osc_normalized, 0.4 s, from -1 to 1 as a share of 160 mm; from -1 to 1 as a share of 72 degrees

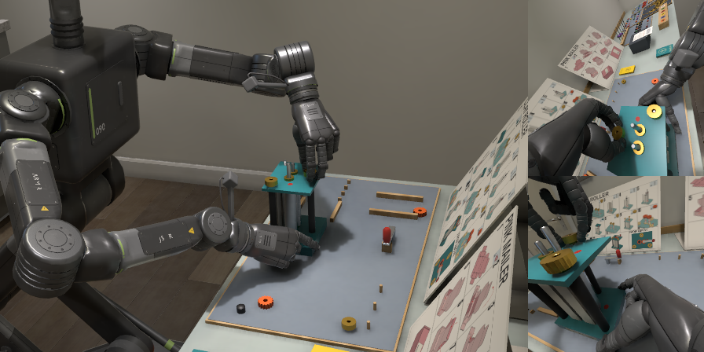R 490 -47 26, -1 76 -64, 100 1 0, 66, tips 15 -8 124, 16 102 125, 6 45 63, -10 43 56, -22 42 51. L 522 7 169, -1 1 -100, -63 78 1, 18, tips 16 -31 124, 24 -65 125, 6 -64 125, -10 -40 61, -21 -40 55. Base. Camera 896 -1253 821, -31 84 -45, 94 32 -6

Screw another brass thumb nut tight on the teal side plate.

[0.000, 0.000, 0.000, 0.000, 0.000, 0.000, -0.07, 0.000, 0.000, 0.000, 0.000, 0.000, 0.000, 0.000, 0.000, 0.000, 0.000, 0.000, 0.000, 0.000, 0.000, 0.000, 0.006, -0.006, -0.001, -0.005, -0.003, -0.610, 0.93, -0.011, 0.011, 0.003, 0.000, 0.000, 0.000, 0.000, 0.000, 0.000, 0.001, -0.005, -0.021, -0.003, -0.006, -0.014, 0.000, 0.000, 0.000]
